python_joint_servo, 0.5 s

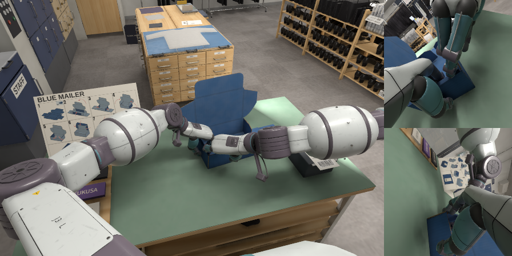R joints 92 39 -95 118 15 -49 36, 671 41 901, 51 -4 -86, 45 86 23, 49, tips 21 12 154, 20 109 154, 9 54 93. L joints 93 42 -88 87 101 -46 -49, 752 93 845, 8 -2 -100, -16 99 -3, 4, tips 22 -49 150, 30 -73 153, 6 -74 153. Torso joints 482. Base. Camera 89 253 1535, 76 -14 -64, -21 -98 -3
right.servo_j([1.602, 0.683, -1.651, 2.063, 0.264, -0.861, 0.628])
right.gripper.move(0.049)
right.move_thumb(0.021, 0.012, 0.154)
right.move_index(0.020, 0.109, 0.154)
right.move_middle(0.009, 0.054, 0.093)
left.servo_j([1.623, 0.728, -1.536, 1.514, 1.770, -0.798, -0.847])
left.gripper.move(0.004)
left.move_thumb(0.022, -0.049, 0.150)
left.move_index(0.030, -0.073, 0.153)
left.move_middle(0.006, -0.074, 0.153)
torso.move(0.482)
base.move(0.000, 0.000, 0.000)

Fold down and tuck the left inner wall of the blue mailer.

right.servo_j([1.584, 0.681, -1.662, 2.039, 0.260, -0.856, 0.618])
right.gripper.move(0.042)
right.move_index(0.023, 0.095, 0.155)
right.move_middle(0.009, 0.054, 0.092)
left.servo_j([1.628, 0.731, -1.538, 1.525, 1.761, -0.804, -0.834])
left.gripper.move(0.016)
left.move_thumb(0.021, -0.042, 0.153)
left.move_index(0.030, -0.079, 0.154)
left.move_middle(0.006, -0.077, 0.154)
torso.move(0.481)
